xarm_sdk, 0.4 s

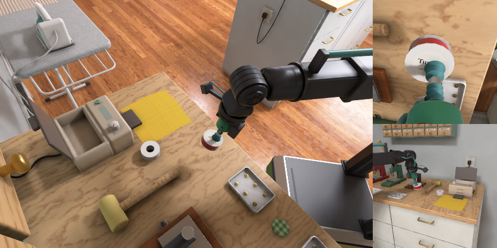R 752 222 99, 18 6 -98, -50 -86 -14, 0. Camera 817 568 613, 3 -59 -80, -99 -13 6
arm.set_servo_cartesian([752.4, 221.7, 99.5, -171.8, -7.2, -31.1])
arm.set_gripper_position(0)

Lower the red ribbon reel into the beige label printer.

arm.set_servo_cartesian([812.2, 224.5, 146.3, -159.2, -18.1, -33.9])
